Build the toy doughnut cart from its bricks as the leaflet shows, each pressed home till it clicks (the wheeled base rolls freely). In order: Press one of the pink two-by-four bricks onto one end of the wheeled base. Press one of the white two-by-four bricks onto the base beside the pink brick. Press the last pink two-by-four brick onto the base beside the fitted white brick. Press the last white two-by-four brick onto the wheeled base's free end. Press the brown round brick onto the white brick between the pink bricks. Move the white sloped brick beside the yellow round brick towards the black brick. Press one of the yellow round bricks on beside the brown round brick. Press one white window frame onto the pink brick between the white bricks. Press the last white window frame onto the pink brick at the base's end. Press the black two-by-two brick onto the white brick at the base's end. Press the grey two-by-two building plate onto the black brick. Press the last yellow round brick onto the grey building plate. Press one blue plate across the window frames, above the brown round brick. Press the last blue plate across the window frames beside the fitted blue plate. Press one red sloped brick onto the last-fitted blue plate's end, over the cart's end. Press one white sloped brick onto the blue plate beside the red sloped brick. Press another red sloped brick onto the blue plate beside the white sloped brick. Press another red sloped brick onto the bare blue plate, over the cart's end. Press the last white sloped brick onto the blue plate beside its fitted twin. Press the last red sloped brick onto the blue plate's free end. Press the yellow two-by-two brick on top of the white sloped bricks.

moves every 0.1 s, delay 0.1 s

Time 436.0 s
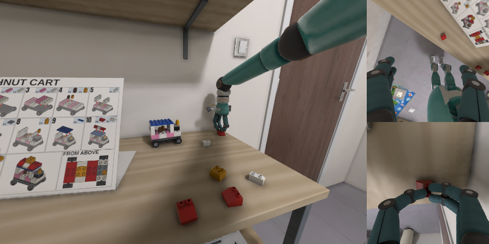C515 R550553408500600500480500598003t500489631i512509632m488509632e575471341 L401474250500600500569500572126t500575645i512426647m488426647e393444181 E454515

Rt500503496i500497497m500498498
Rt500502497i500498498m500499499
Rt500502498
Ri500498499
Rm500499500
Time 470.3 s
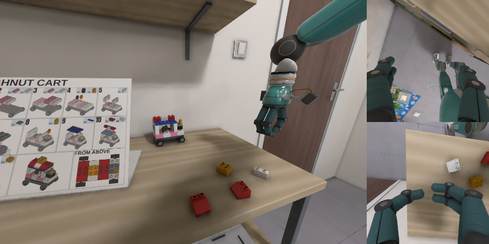C515 R569535344499600500412500453013t500485630i512514631m488515631e614436301 L405504222499600500569500572126t500575645i512426647m488426647e398447147 E454515

B515534483
B515535482
B516536481
B517536481
B517537481
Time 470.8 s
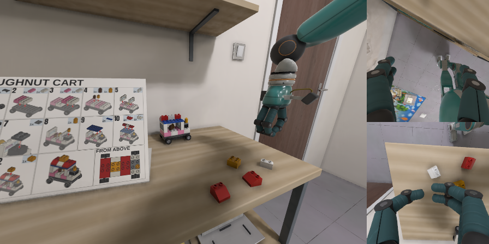C515 R569535344499600500412500453013t500485630i512514631m488515631e614436301 L405504222500600500569500572126t500575645i512426647m488426647e399447147 E454515

B516537481
B516536481
B516535482
B515533483
B513530484
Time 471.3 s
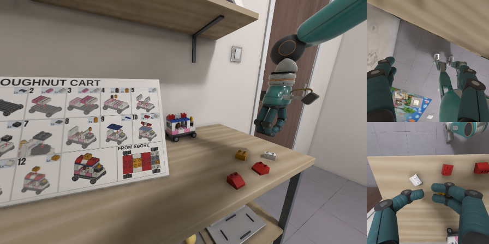C515 R569534344500600500412500453013t500485630i512514631m488515631e614436301 L405504222500600500569500572126t500575645i512426647m488426647e399447147 E454515

B512527485
B511524487
B509521489
B507518492
B506514494
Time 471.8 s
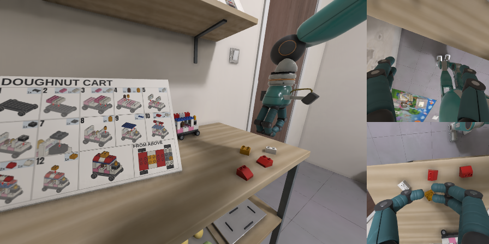C515 R569534344500600500412500453013t500485630i512514631m488515631e615436301 L405504222500600500569500572126t500575645i512426647m488426647e399447147 E454515

B504509495
B502504497
hold
hold
hold
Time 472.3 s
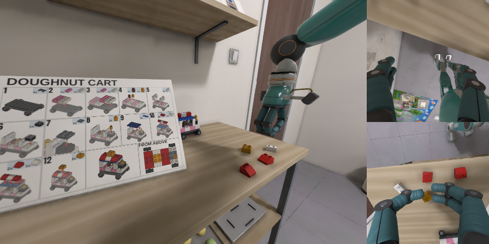C515 R569534344500600500412500453013t500485630i512514631m488515631e614436301 L405504222500600500569500572126t500575645i512426647m488426647e399447147 E454515

hold
hold
hold
hold
R502508500500503500500
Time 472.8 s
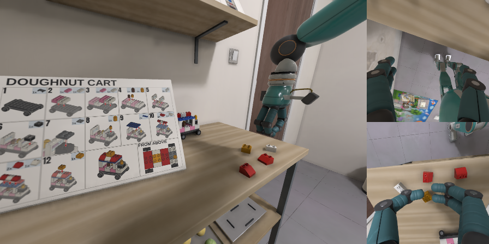C515 R569535344500600500412500453013t500485630i512514631m488515631e614436301 L405504222500600500569500572126t500575645i512426647m488426647e399447147 E454515

R504515501500506500500
R503518501500507500500
R502516501500506500500
R502510500500504499500
R500503500
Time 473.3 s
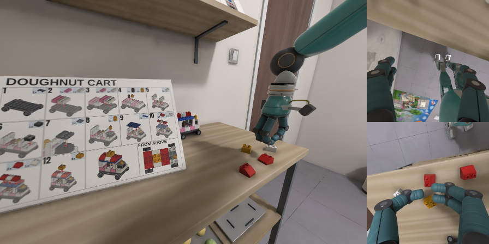C515 R571542345500600500408500462013t500485630i512514631m488515631e613437304 L405504222500600500569500572126t500575645i512426647m488426647e399447147 E454515

R499500500500500500500
hold
R500501500
R501509500
R501518499500501500500
R500522499
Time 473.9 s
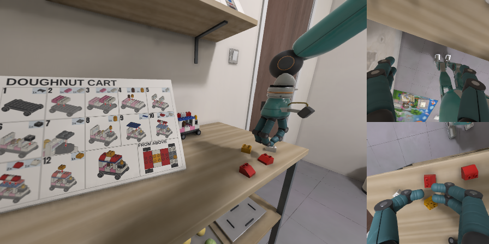C515 R571544345500600500407500462013t500485630i512514631m488515631e612437306 L405504222500600500569500572126t500575645i512426647m488426647e399447147 E454515

R500520500
R501515500
R500510500
R499505500
hold
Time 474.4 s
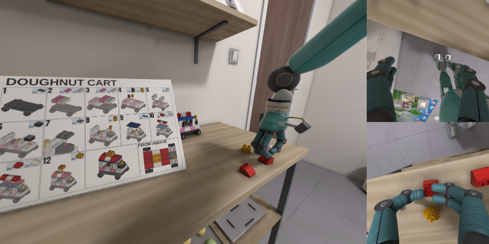C515 R571553345500600500407500463013t500485630i512514631m488515631e609440312 L405504222500600500569500572126t500575645i512426647m488426647e399447147 E454515

hold
Rt500504500i500495500m500495500
Rt500505500
Ri500494500m500495500
Rt500504500i500494500m500495500
Rt500504500i500494500m500495500
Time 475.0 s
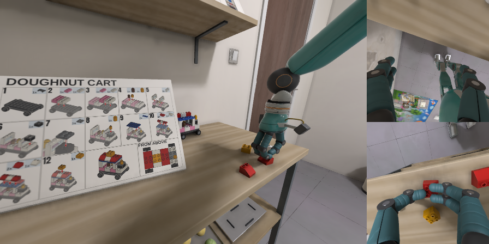C515 R571554345500600500407500463004t500489630i512510631m488511631e609441312 L405504222500600500569500572126t500575645i512426647m488426647e399447147 E454515

Rt500499500i500499499m500495500
Rt500501497i500497497m500499498
R501501500t500504496i500496496m500498497
Rt500504497i500498498m500500498
hold
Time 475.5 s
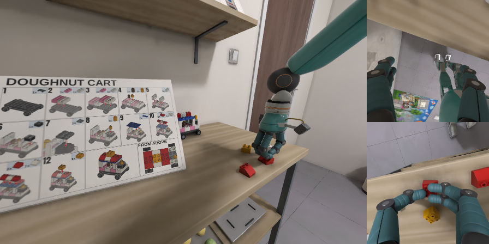C515 R571554345500600500407500463003t500488630i512508631m488508630e609441312 L405504222500600500569500572126t500575645i512426647m488426647e399447147 E454515

Rt500503498
hold
hold
R500488500
R497476502500499500500
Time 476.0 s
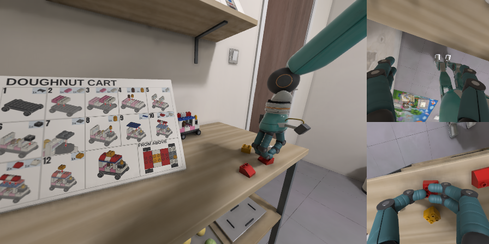C515 R571553345500600500407500463003t500488630i512509631m488508630e609441312 L405504222500600500569500572126t500575645i512426647m488426647e399447147 E454515

R485471511500494500500
R471472520500487500500
R461477527500478500500
R457482530500472500500
R456485530500469499500
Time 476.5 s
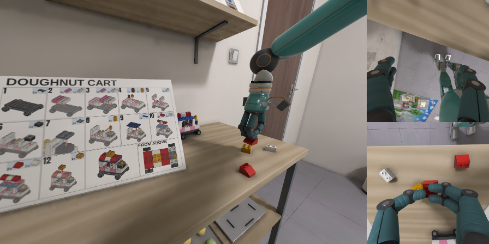C515 R558539354500600500419500441003t500489630i512509631m488508630e608441313 L405504222500600500569500572126t500575645i512426647m488426647e399447147 E454515

R458486528500468499500
R461487527501467500500
R463488526501467500500
R464488525500467499500
R464488525500468499500e470510521
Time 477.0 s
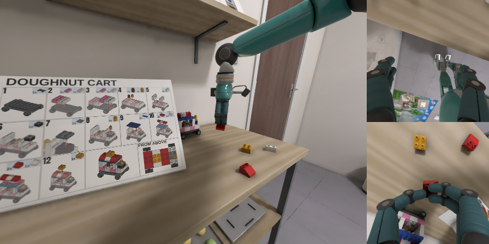C515 R536531369501600501468501405003t500489630i512509631m488508630e596450328 L405504222500600500569500572126t500575645i512426647m488426647e399447147 E454515

R463487525501467499500e467510521
R462486526501467499500e465511519
R461488527500467499500e461511518
R458486529500468499500t500504498i500497499
R457486529500471499500t500503498
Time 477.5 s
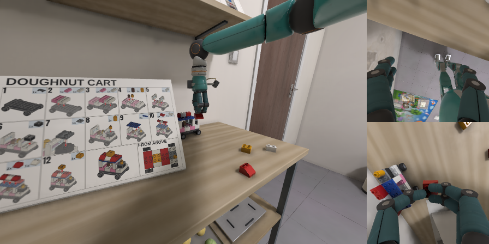C515 R515524383502600502529501404003t500489630i512509631m488508630e577456339 L405504222500600500569500572126t500575645i512426647m488426647e399447147 E454515

R460488527500475499500
R469495521501482500500t500504497i500496498m500498499
R479503514501488500500
R491504507t500503498
Ri500497499m500499500
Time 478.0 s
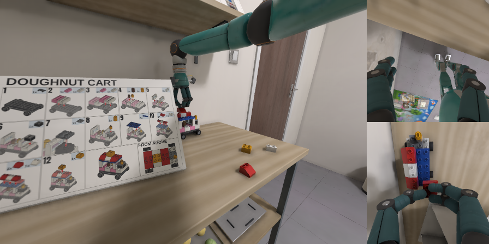C515 R498521394503600502561500420003t500489629i512509631m488509630e554461344 L405504222500600500569500572126t500575645i512426647m488426647e399447147 E454515

R500500501501500500500
hold
R500502501
R499508505496501497500
R498515508493502494500
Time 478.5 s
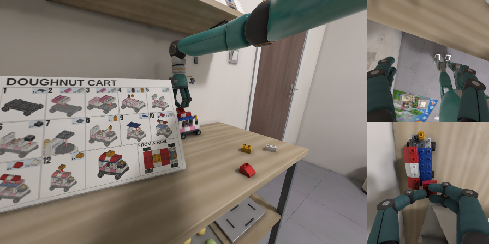C515 R498521395503600502561500420003t500489629i512509632m488509631e553462344 L405504222500600500569500572126t500575645i512426647m488426647e399447147 E454515

R496515506495501495500
R498510503
R500506502
R500505502
R499504501500500500500
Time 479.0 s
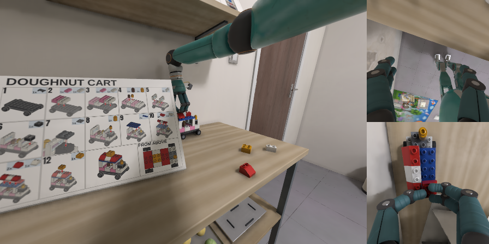C515 R497527397509600496559492420003t500489629i512509632m488509631e542467344 L405504222500600500569500572126t500575645i512426647m488426647e398447147 E454515

R499503500
hold
hold
Rt500502499i500496497m500498499
hold
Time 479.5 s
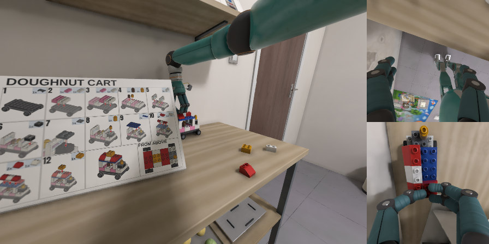C515 R497528397509600496559492420003t500489629i512509632m488509631e541467344 L405504222500600500569500572126t500575645i512426647m488426647e399447147 E454515

Rt500501499i500498498m500499499
Rt500501500i500499500m500500501
Rt500499500i500502500m500502500
Rt500497500i500503500m500503500
Rt500496500i500505500m500505500
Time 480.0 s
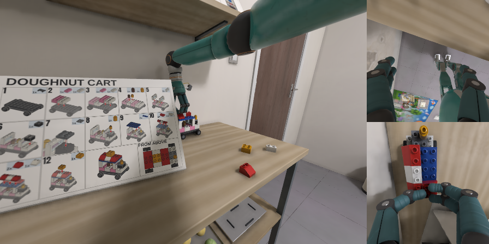C515 R497528397509600496559492420004t500488629i512509631m488509631e541467344 L405504222500600500569500572126t500575645i512426647m488426647e399447147 E454515

Rt500495500i500505500m500505500
hold
Rt500496501
hold
Rt500497501
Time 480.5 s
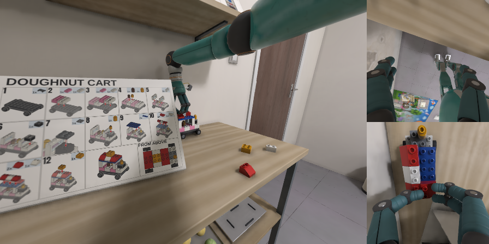C515 R497528397509600496559492420014t500484628i512515631m488515631e541467344 L405504222500600500569500572126t500575645i512426647m488426647e399447147 E454515

Rt500490502i500507500m500507500
R500500501t500486502i500510500m500509500
R499499502500500501500t500485502
R497500504501501503500t500487502i500505499
R496501506502502505500m500502500
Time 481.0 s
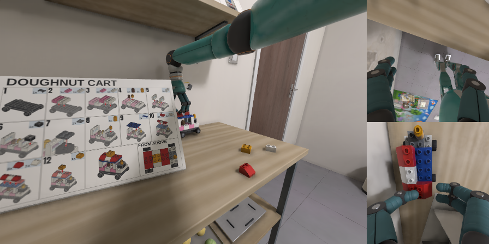C515 R496527398507600497559493420033t500472629i512523631m488523631e541467344 L405504222500600500569500572126t500575645i512426647m488426647e399447147 E454515

R496501507503502506500t500500501
R496500506503501506500t500507500
R498504503
R499507501t500505499
R500508500
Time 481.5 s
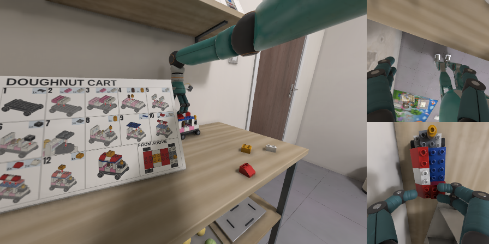C515 R495529401499600500558501418034t500473630i512524630m488524630e544468344 L405504222500600500569500572126t500575645i512426647m488426647e399447147 E454515

R500510500i500500501
R500512501t500501500
R500513501i500500502m500501502
R500515501
R499516501i500501504m500502504
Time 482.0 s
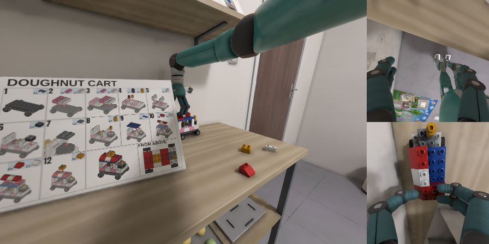C515 R495530401499600500558501418031t500475630i512523628m488523628e544469345 L405504222500600500569500572126t500575645i512426647m488426647e398448147 E454515

R499516502
Ri500502506
Rm500504506
Ri500503507m500504507
Rm500505507
Ri500504508m500505508
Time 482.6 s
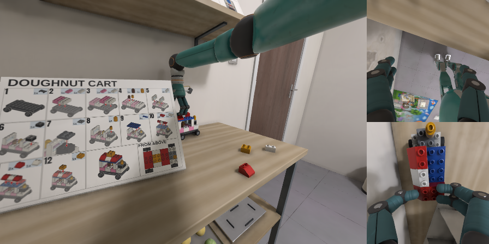C515 R494531400499600500558500418031t500475630i512523628m488522628e543469345 L405504222500600500569500572126t500575645i512426647m488426647e398448148 E454515

R500516503i500504508m500506508
hold
Ri500505508
Rm500507507
R500512503e502500500
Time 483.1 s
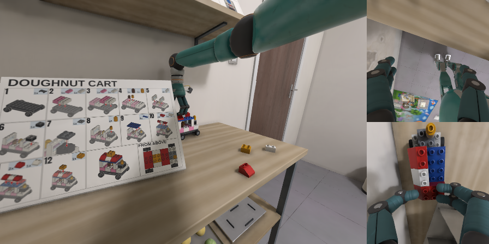C515 R494530401499600500558500418031t500475630i512523629m488522630e543469345 L405504222500600500569500572126t500575645i512426647m488426647e398448148 E454515

R500505503i500506507m500508507
R501494503
R501483501t500502500i500500503m500503503
R508472497501501501500t500505500i500493498m500506501
R520467492501503500500t500505500i500497495m500508500
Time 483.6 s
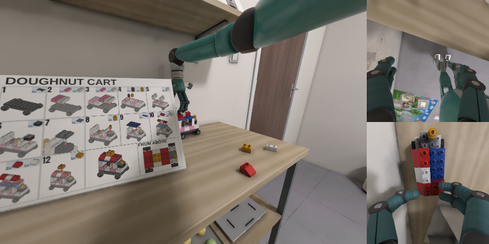C515 R495524400499600500558501418035t500476630i512526636m488528636e544466344 L405504222500600500569500572126t500575645i512426647m488426647e399447147 E454515

R535481486500508500500i500498496m500507500
R547501481499512500500i500492497e558488494
R554514478499516500500i500494499e561488489
R554516477499518500500t500496500i500494499
R554514477499520500500t500498499i500500499m500498499
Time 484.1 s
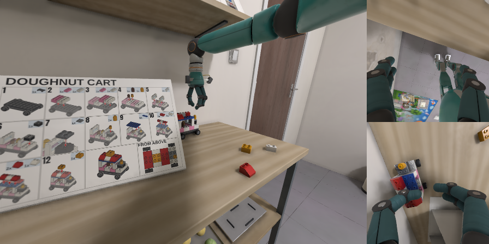C515 R517521391499600501539501408029t500480630i512517631m488535636e569458342 L405504222500600500569500572126t500575645i512426647m488426647e399447147 E454515

R554515477499521500500t500497500i500499500m500499499
R554515477499522500500t500502500i500498500m500491495
R554516477499523499500t500503500m500489495
R554515477499523499500t500503500m500490496
R554515477499523500500t500502500m500491499
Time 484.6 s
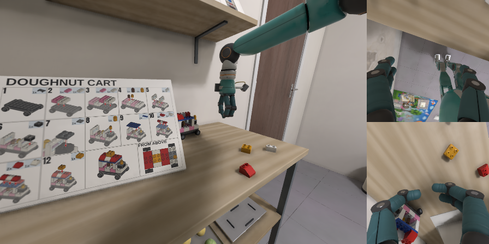C515 R547529379500600501499501400024t500479629i512515630m488527631e595451329 L405504222500600500569500572126t500575645i512426647m488426647e399447147 E454515

R554515477500522500500m500489500
R553515478500520500500t500502500m500495500
R552514479499518500500t500503500m500495500e518487474
R550514479499515500500t500500499i500499500m500499500
R540515483499511499500t500504497i500495498m500495498
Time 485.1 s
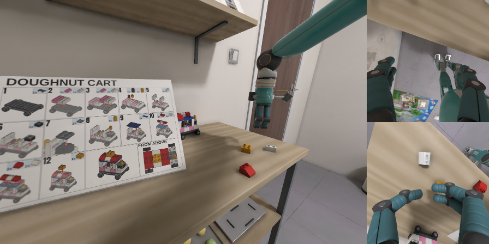C515 R576537367499600500461500408016t500482630i512514630m488517631e608441313 L405504222500600500569500572126t500575645i512426647m488426647e399447147 E454515

R527516489500507499500t500499500i500500501m500499500
R514512494500504500500t500503499i500498499m500497499
R505505498t500499502i500502501m500501501
Rt500501501m500500501
Ri500502501
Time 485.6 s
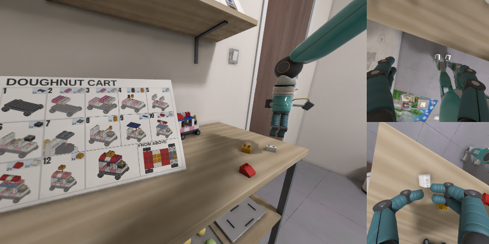C515 R586542363499600500452500412013t500484629i512513630m488515631e611439308 L405504222500600500569500572126t500575645i512426647m488426647e399447147 E454515

R499501500
R499508500
R500516500
R501521500
R501521500
R500517500
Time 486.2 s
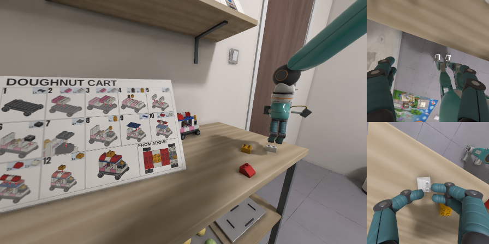C515 R586549363500600500452500412013t500484629i512514631m488515631e609441312 L405504222500600500569500572126t500575645i512426647m488426647e399447147 E454515

R499511500
R500506500
hold
hold
Rt500505500i500495500m500495500
hold
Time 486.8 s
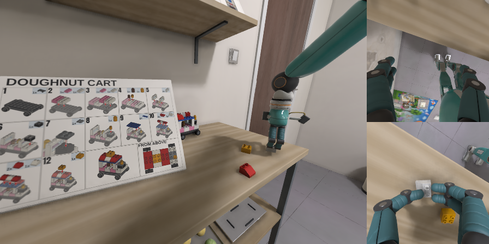C515 R586553363500600500452500412013t500484629i512514631m488515631e608443314 L405504222500600500569500572126t500575645i512426647m488426647e399447147 E454515

Rt500505500i500495500m500495500
Rt500504500i500495500m500494500
Rt500503500i500495500m500495500
Rt500499499i500499499m500499499
Rt500501498i500498498m500498498
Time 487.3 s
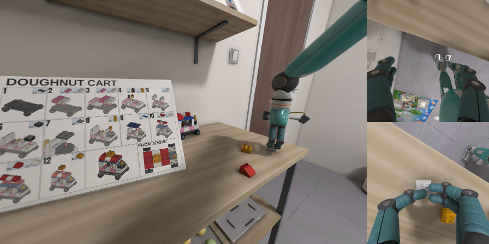C515 R586553363500600500452500412003t500489630i512509632m488509632e608443314 L405504222500600500569500572126t500575645i512426647m488426647e399447147 E454515

Rt500503497i500497497m500497497
Rm500498498
Rt500504498m500497498
hold
hold
